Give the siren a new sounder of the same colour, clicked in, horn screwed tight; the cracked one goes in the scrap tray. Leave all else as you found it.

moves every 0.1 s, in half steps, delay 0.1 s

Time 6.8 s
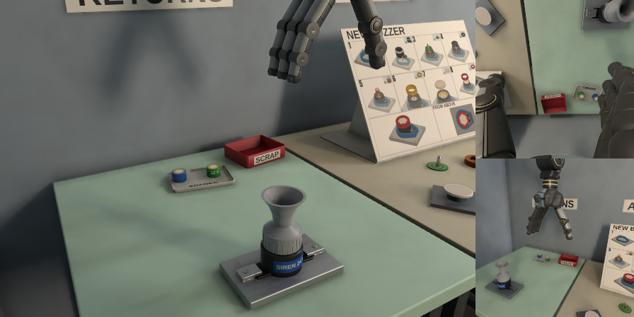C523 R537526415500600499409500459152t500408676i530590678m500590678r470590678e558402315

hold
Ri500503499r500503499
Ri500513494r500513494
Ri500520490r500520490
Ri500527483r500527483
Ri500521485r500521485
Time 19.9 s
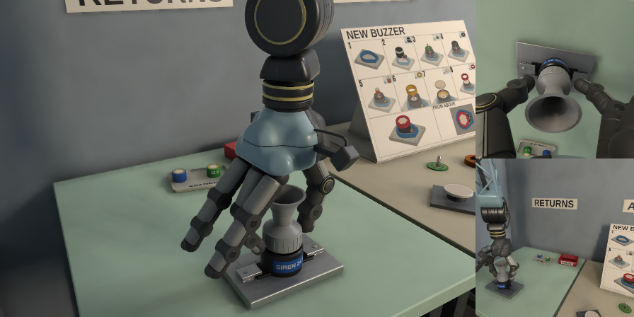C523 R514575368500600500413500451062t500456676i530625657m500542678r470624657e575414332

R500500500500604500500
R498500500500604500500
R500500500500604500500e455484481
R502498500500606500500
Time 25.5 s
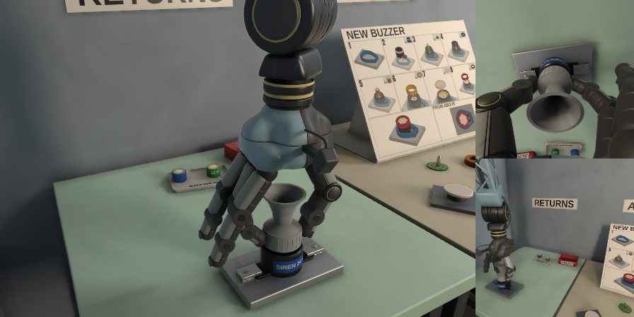C523 R514574368500600500408500462045t500465675i530600675m500533677r470599675e567410329

R500500496500398500500e559528520
R500500496500398500500
R502498498500400500500e561534524
R500500498500402498500
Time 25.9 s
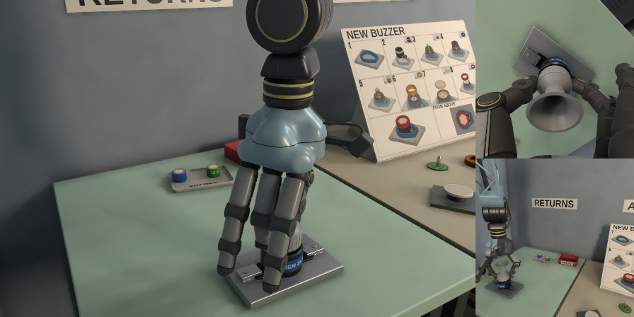C523 R514574368500600500460500409045t500465675i530600675m500533677r470599675e579416333

R502500498500404500500
R502500498502404500500e557540521
R502500498502406500500
R502500498500406500500
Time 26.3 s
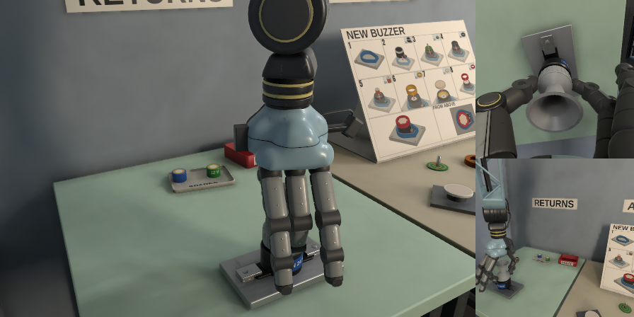C523 R514574368500600500530500404045t500465675i530600675m500533677r470599675e591424339

R502500498500408500500
R502500498500434500500
Re516516508
hold
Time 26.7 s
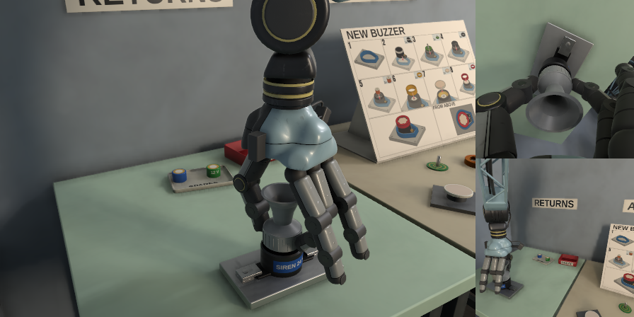C523 R514574368500600500576500434045t500465675i530600675m500533677r470599675e600432343

R502500498500500500500
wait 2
Rt500527491m500460484
Rt500512497m500481495
Rt500499500m500500501
Rm500501500
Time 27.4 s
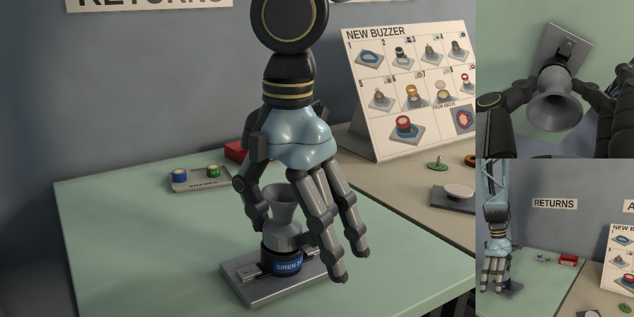C523 R514574368500600500576500435046t500464676i530600675m500533677r470599675e601433343

hold
R500500500500504500500t500501500m500501500
R500500500500512500500t500499500m500502500
R500500500500526500500t500495500i500505497m500506500r500505497
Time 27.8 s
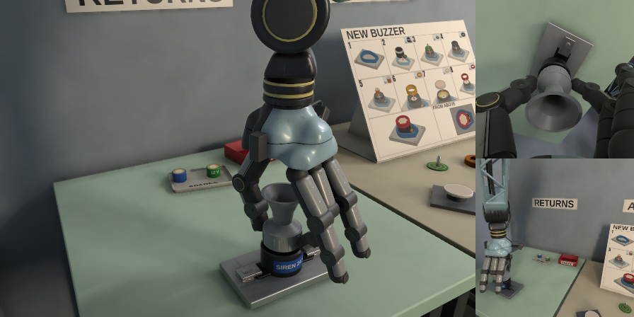C523 R514574368500600500575500434050t500462676i530600675m500535678r470599675e601433343

R500500500500554500500t500494500i500514491m500506500r500514491
R500500500500580500500i500519487r500515491
R498498498500592500500t500498500r500515490e453458477
R500498500500594500500i500512491r500512490
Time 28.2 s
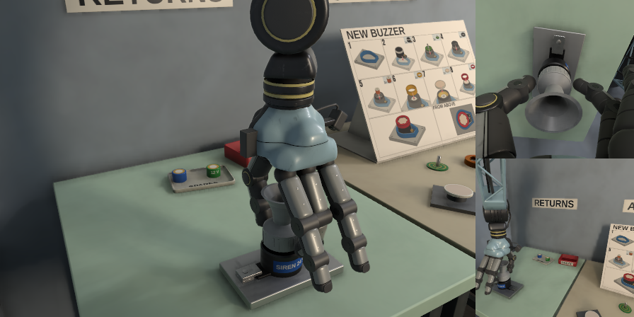C523 R514574368500600500546500411060t500457676i530612667m500541678r470611668e595427341

R500498500500596500500i500507494r500508493
R500498500500598500500i500505496r500506495
R500498500500600500500r500504497
R500500500500600502500i500504497e449468477
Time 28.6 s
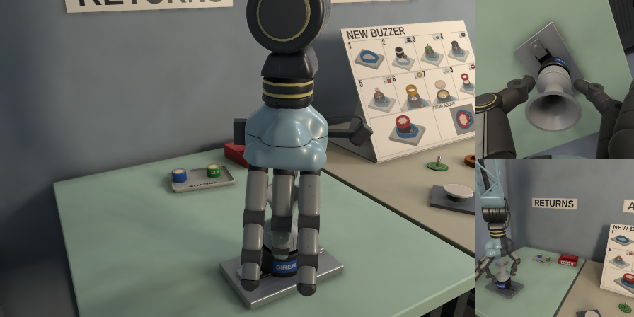C523 R514574368500600500477500403061t500456676i530622660m500541678r470623658e583418335

R500500500500600502500i500502498
R500498500500602500500
R500498500500602500500
R500498500500604500500
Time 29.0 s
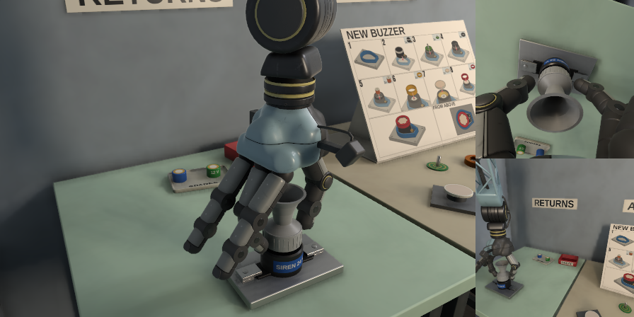C523 R514574368500600500416500445061t500456676i530625657m500541678r470625657e571411330

R502498500498604500500
R500498500498604502500e460486483
R498500500500604502500
R500500498500604500500
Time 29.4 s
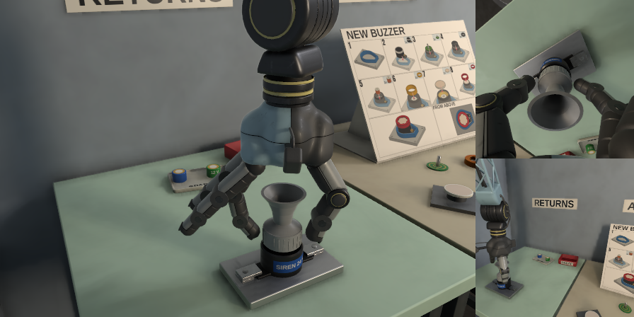C523 R514573368500600500402500519061t500456676i530625657m500541678r470625657e561407325

R500498500500604500500e462490483
R500500500500604500500
R502500500500606500500
R498500500500606500500
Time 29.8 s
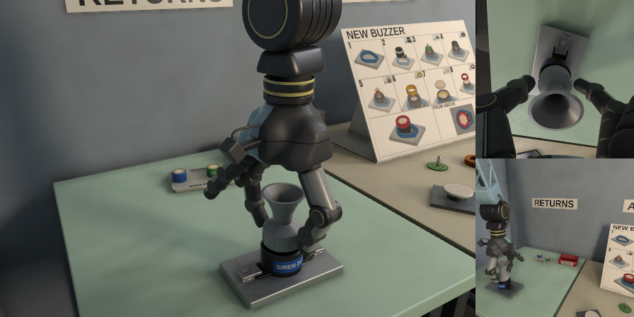C523 R514574368500600500444500583061t500456676i530625657m500541678r470625657e552405322

R500498500500604500500
R500498500500602500500
R500500500500602502500e476496491
R500500500500600502500
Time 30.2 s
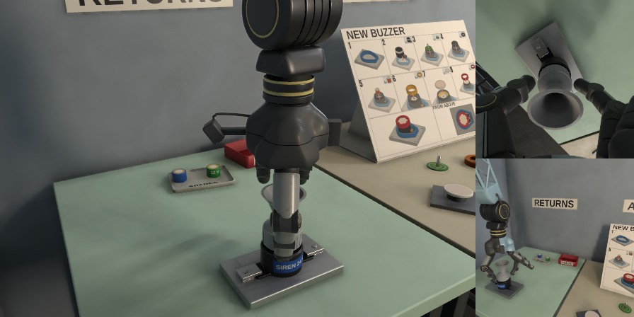C523 R514573368500600500518500598061t500456676i530625657m500541678r470625657e543404319

R500500500500600500500
R498500498500600500500
R498500500500600500500
R502500500500600500500
